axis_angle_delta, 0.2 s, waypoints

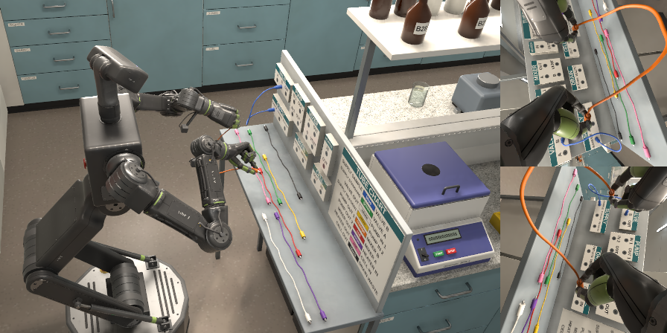R 477 -92 149, 65 -47 -60, 58 82 0, 2, tips 15 35 124, 16 59 125, 7 45 63, -10 43 56, -22 42 51. L 473 142 177, 64 48 -60, -59 81 1, 2, tips 15 -35 124, 16 -58 125, 7 -45 62, -10 -42 56, -22 -42 51. Base. Camera -13 -1401 1373, 26 71 -66, 96 -28 7

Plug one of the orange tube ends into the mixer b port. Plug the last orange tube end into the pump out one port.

right position: 0.2 1.9 2.9; rotation: 0.01 0.06 1.00 12.5; gripper: 0.0; thumb: 0.1 1.1 -0.3; index: 0.2 -1.2 -0.4; middle: 0.0 0.0 0.0; ring: 0.0 0.0 0.0; little: 0.1 -0.2 0.1
left position: 0.2 -3.5 4.3; rotation: -0.03 0.04 -1.00 12.0; gripper: 0.0; thumb: 0.1 -1.3 -0.5; index: 0.2 1.3 -0.5; middle: 0.0 0.0 0.0; ring: 0.0 0.1 0.1; little: 0.1 0.1 0.1
base: 0.0 0.1 0.0
